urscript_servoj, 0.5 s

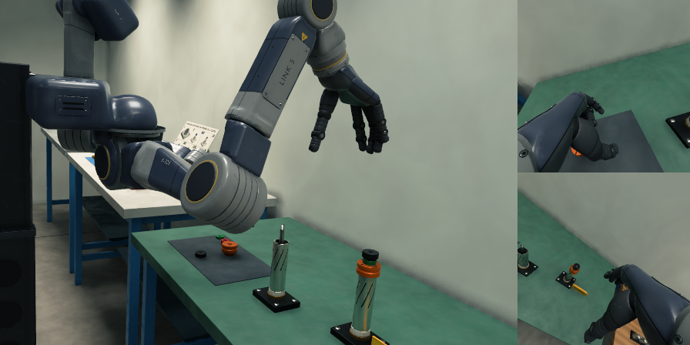R joints 80 95 -28 84 85 -116 3, 374 -459 463, 0 0 -100, 100 0 0, 96, tips 15 -12 123, 21 106 124, 4 106 125, -13 107 122, -28 104 102. L joints 51 80 -101 105 48 -47 82, 524 104 132, 3 -43 -90, -100 -8 0, 42, tips 15 -8 124, 15 -86 125, 7 -44 74, -10 -40 66, -21 -39 59. Torso joints 580. Base. Camera -160 -1034 549, 53 83 -19, 85 -53 8
servoj([1.3976, 1.6544, -0.4801, 1.4630, 1.4790, -2.0185, 0.0522]) # right
rq_move(0) # right
set_thumb([0.015, -0.012, 0.123]) # right
set_index([0.021, 0.106, 0.124]) # right
set_middle([0.004, 0.106, 0.125]) # right
set_ring([-0.013, 0.107, 0.122]) # right
set_little([-0.028, 0.104, 0.102]) # right
servoj([0.8982, 1.3943, -1.7562, 1.8397, 0.8437, -0.8200, 1.4384]) # left
rq_move(144) # left
set_thumb([0.015, -0.008, 0.124]) # left
set_index([0.015, -0.086, 0.125]) # left
set_middle([0.007, -0.044, 0.074]) # left
set_ring([-0.010, -0.040, 0.066]) # left
set_little([-0.021, -0.039, 0.059]) # left
set_torso([0.580])
set_base([0.000, 0.000, 0.0000])

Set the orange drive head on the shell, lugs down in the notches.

servoj([1.3963, 1.6572, -0.4805, 1.4594, 1.4787, -2.0186, 0.0515]) # right
servoj([1.0981, 1.3441, -1.8773, 1.7415, 0.8391, -0.6550, 1.2974]) # left
rq_move(140) # left
set_thumb([0.015, -0.007, 0.124]) # left
set_index([0.015, -0.087, 0.125]) # left
set_ring([-0.010, -0.041, 0.065]) # left
set_torso([0.579])
set_base([0.000, 0.000, -0.0001])
